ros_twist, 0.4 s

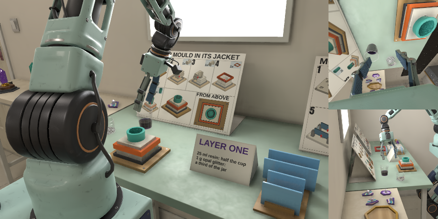R 508 214 929, -7 38 -92, -98 -18 0, 87. Base. Camera -181 -325 1230, 78 51 -36, 53 -85 -6

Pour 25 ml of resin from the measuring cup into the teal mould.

twist: {linear: {x: 0.109, y: 0.051, z: -0.044}, angular: {x: 0.33, y: 0.08, z: 0.16}}
gripper: {position: 0.087}
cmd_vel: {linear: {x: 0.000, y: 0.000}, angular: {z: 0.000}}
